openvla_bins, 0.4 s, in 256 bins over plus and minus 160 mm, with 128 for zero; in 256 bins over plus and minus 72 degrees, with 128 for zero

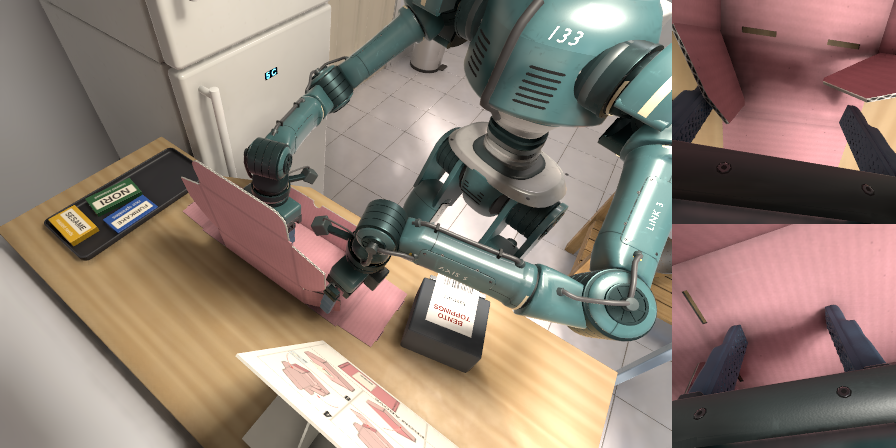R -129 26 783, -8 65 76, 77 52 -37, 69. L 22 114 691, -20 53 83, 66 -55 51, 106. Base. Camera 647, 6 -63 -78

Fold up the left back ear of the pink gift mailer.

128 128 128 128 128 128 163 110 109 138 142 109 132 190 128 128 128
